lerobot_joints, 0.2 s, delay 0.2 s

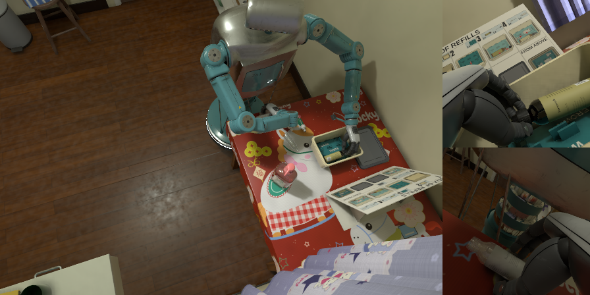R joints 76 -1 -108 81 111 -82 -90, 254 8 690, -14 -22 -97, -99 11 12, 49, tips 15 15 125, 21 79 126, 4 78 125. L joints 39 56 -54 89 -10 -10 88, 608 297 726, 43 -32 -84, -88 5 -47, 17, tips 15 -31 125, 21 -64 125, 4 -62 125. Torso joints 209. Base. Camera 834 -537 2061, -34 17 -93, 39 92 3
{"right_j1.pos": 76.1, "right_j2.pos": -1.3, "right_j3.pos": -107.5, "right_j4.pos": 81.0, "right_j5.pos": 110.8, "right_j6.pos": -82.0, "right_j7.pos": -90.2, "right_grip.pos": 51, "right_thumb_x.pos": 15.2, "right_thumb_y.pos": 14.8, "right_thumb_z.pos": 124.6, "right_index_x.pos": 20.6, "right_index_y.pos": 78.6, "right_index_z.pos": 125.8, "right_middle_x.pos": 3.6, "right_middle_y.pos": 78.4, "right_middle_z.pos": 124.8, "left_j1.pos": 39.0, "left_j2.pos": 55.9, "left_j3.pos": -53.5, "left_j4.pos": 89.5, "left_j5.pos": -9.9, "left_j6.pos": -10.0, "left_j7.pos": 88.0, "left_grip.pos": 18, "left_thumb_x.pos": 14.7, "left_thumb_y.pos": -31.0, "left_thumb_z.pos": 124.7, "left_index_x.pos": 20.8, "left_index_y.pos": -63.9, "left_index_z.pos": 124.9, "left_middle_x.pos": 3.8, "left_middle_y.pos": -61.6, "left_middle_z.pos": 125.2, "t1.pos": 209.2, "forward.pos": 0.0, "left.pos": 0.0, "turn_left.pos": 0.0}

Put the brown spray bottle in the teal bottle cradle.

{"right_j1.pos": 76.2, "right_j2.pos": -1.3, "right_j3.pos": -107.5, "right_j4.pos": 81.1, "right_j5.pos": 110.8, "right_j6.pos": -82.0, "right_j7.pos": -90.2, "right_grip.pos": 51, "right_thumb_x.pos": 15.2, "right_thumb_y.pos": 14.2, "right_thumb_z.pos": 124.7, "right_index_x.pos": 20.6, "right_index_y.pos": 78.4, "right_index_z.pos": 125.3, "right_middle_x.pos": 3.6, "right_middle_y.pos": 78.5, "right_middle_z.pos": 124.8, "left_j1.pos": 37.9, "left_j2.pos": 54.8, "left_j3.pos": -52.4, "left_j4.pos": 88.4, "left_j5.pos": -10.8, "left_j6.pos": -9.5, "left_j7.pos": 87.7, "left_grip.pos": 2, "left_thumb_x.pos": 15.8, "left_thumb_y.pos": -49.0, "left_thumb_z.pos": 118.7, "left_index_x.pos": 20.1, "left_index_y.pos": -51.1, "left_index_z.pos": 120.5, "left_middle_x.pos": 4.6, "left_middle_y.pos": -56.9, "left_middle_z.pos": 123.9, "t1.pos": 209.2, "forward.pos": -0.1, "left.pos": -0.1, "turn_left.pos": 0.0}
